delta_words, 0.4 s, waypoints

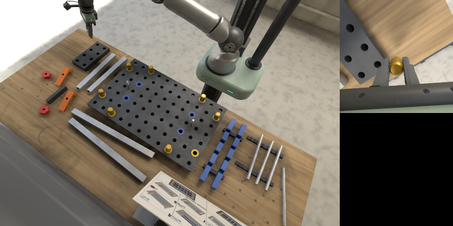R -388 730 898, -16 98 -8, -48 0 88, 23. Base. Camera 807, 6 87 49, 100 -7 0

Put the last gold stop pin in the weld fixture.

R right 92 up 12 near 112 ccw 8 tipright 1 close 23 B500500500
